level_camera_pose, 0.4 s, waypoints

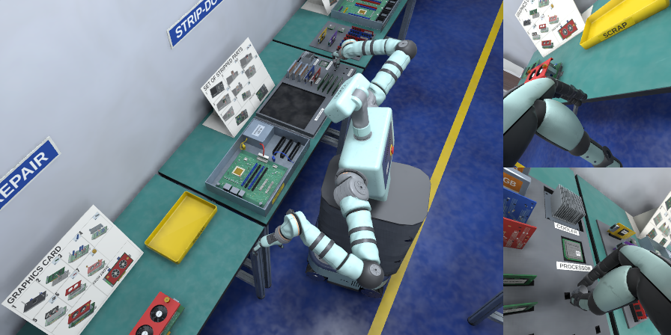R 364 1451 1729, 0 100 0, -29 0 96, 2, tips 12 28 105, 13 48 106, 5 38 53. L -21 1398 652, 0 100 0, 98 0 18, 81, tips 13 10 103, 18 -89 104, 3 -90 105. Base. Camera 1511, -5 80 59, 100 6 0
R591863682500600500471500596002t500500500i500500500m500500500 L495850413500600500598500518081t500500500i500500500m500500500 B500500500

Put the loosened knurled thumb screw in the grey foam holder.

R591863682500600500471500596000t501512496i502487495
